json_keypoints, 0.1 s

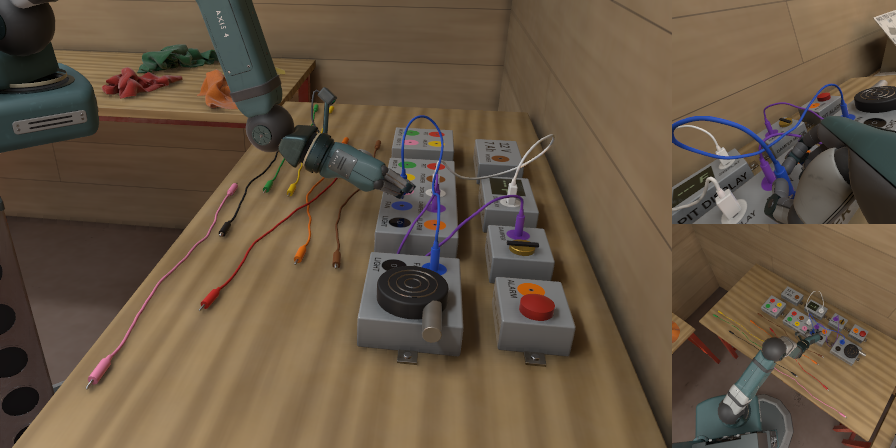R 494 -488 80, 86 -16 -49, -19 -98 0, 1, tips 18 35 106, 19 58 107, 6 45 64. Base. Camera -131 -1153 481, 52 72 -46, 81 -59 0
{"arm": {"points": [390.8, -468.3, 139.3, 495.5, -477.5, 80.4, 491.6, -498.1, 80.4], "thumb": [18.1, 35.5, 106.1], "index": [18.9, 58.1, 107.4], "middle": [6.4, 44.9, 63.6]}, "base": [0.0, 0.0, 0.000]}

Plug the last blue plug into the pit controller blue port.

{"arm": {"points": [390.7, -468.3, 131.3, 495.2, -478.0, 72.4, 491.5, -497.7, 72.4], "thumb": [18.6, 38.9, 105.0], "index": [19.0, 53.8, 104.7], "middle": [6.4, 44.7, 63.1]}}
